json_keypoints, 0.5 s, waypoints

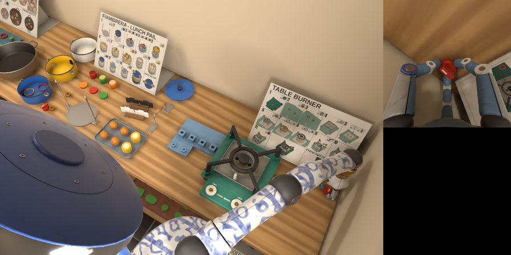R 640 -310 879, 1 -5 -100, 94 33 -1, 32, tips 0 -24 146, 21 12 146, -21 12 146. Base. Camera -126 -104 2079, 49 31 -81, 53 -85 1
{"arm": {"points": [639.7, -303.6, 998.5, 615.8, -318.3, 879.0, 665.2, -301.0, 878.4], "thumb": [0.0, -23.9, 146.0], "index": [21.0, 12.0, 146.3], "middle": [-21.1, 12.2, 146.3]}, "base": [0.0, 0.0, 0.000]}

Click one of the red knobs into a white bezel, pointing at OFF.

{"arm": {"points": [639.8, -303.6, 1011.7, 624.3, -315.4, 892.0, 657.0, -304.0, 891.7], "thumb": [0.0, -12.9, 141.0], "index": [6.7, 4.0, 139.2], "middle": [-6.1, 3.2, 138.2]}, "base": [0.1, 0.0, 0.000]}
